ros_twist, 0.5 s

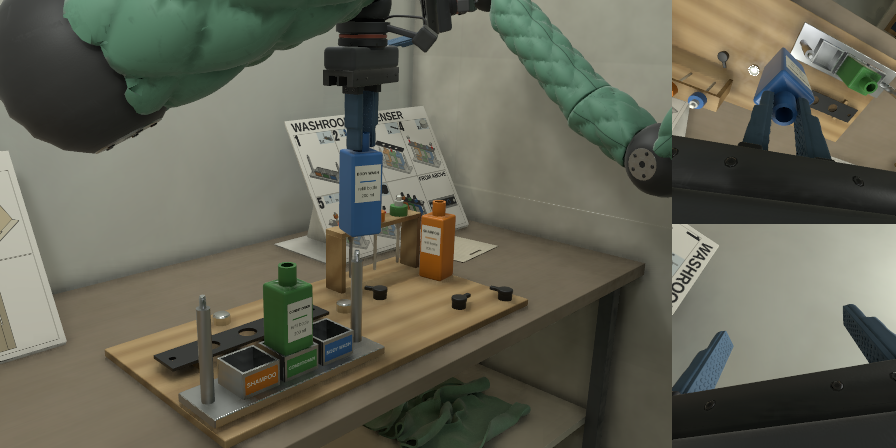R 937 -290 467, 60 76 -25, -18 44 88, 110. L 638 92 300, 1 0 -100, -18 98 0, 21. Base. Camera 7 753 444, 69 -67 -28, -70 -72 0

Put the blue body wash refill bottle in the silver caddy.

right_twist: {linear: {x: -0.001, y: 0.004, z: 0.002}, angular: {x: 0.00, y: 0.00, z: 0.00}}
right_gripper: {position: 0.110}
left_twist: {linear: {x: -0.049, y: 0.167, z: -0.073}, angular: {x: -0.01, y: 0.01, z: 0.58}}
left_gripper: {position: 0.000}
cmd_vel: {linear: {x: 0.000, y: 0.000}, angular: {z: 0.000}}
